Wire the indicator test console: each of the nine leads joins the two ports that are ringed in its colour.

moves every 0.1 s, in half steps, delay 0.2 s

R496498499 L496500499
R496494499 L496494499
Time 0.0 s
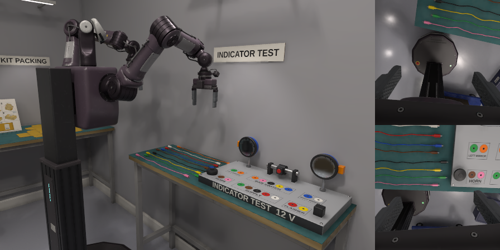C512 R523542573500600500577500436110e480465510 L429526613500600500577500436110e348448629

R497484499e501486504 L497484499e504486499
R497470499e503470503 L497470499e504470501
R496456499e501460504 L496458499e504460501
R496448499e498456507 L496450499e501458496
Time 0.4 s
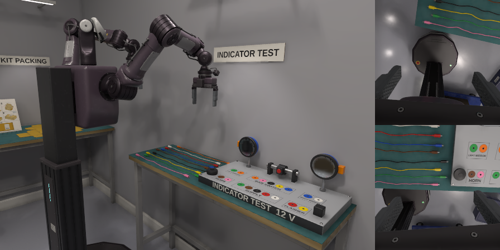C512 R523540573500600500577500436110e480464510 L429523613500600500577500436110e347447628

R496448501e498456507 L496450501e501458496
R497456499e502458506 L496458501e504458499
R497460499e503460503 L497462499e504458501
R498458501e501458504 L497458499e504458499
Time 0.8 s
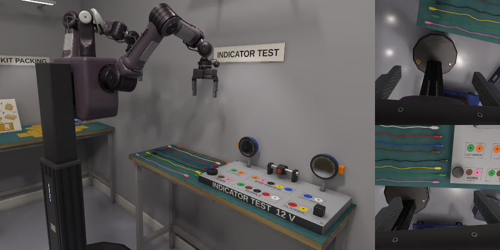C512 R523528573500600500577500436110e479452510 L428512613500600500577500436110e347436628

R496458499e501458504 L496458499e504460499
R496460499e503460503 L496460499e504460501
R496458499e503460503 L496458499e504460501
R496456499e501460504 L496458499e504460499
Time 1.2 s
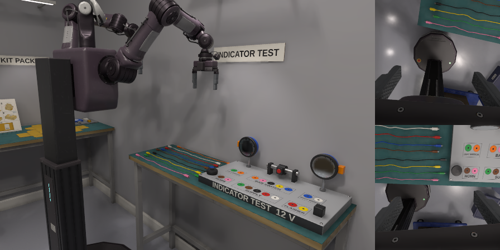C512 R523520573500600500577500436110e479445510 L429504613500600500577500436110e347429628

R496460499e501460504 L496462499e504460501
R497466499e505462503 L496468499e506460504
R497476499e507470502 L497478499e508466506
L498490501
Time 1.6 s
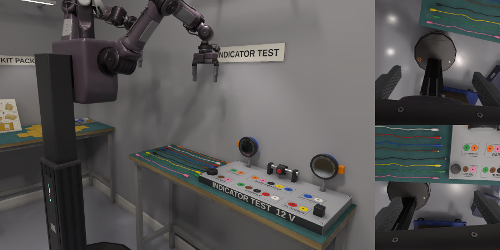C512 R523512573500600500577500436110e479436510 L428495613500600500577500436110e347420628

R496498501
hold
hold
hold
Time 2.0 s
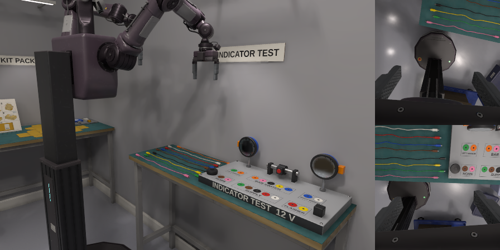C512 R523510573500600500577500436110e480432510 L429494613500600500577500436110e348416629

B500499499
B500492495
B500480488
B499468482
B499459477
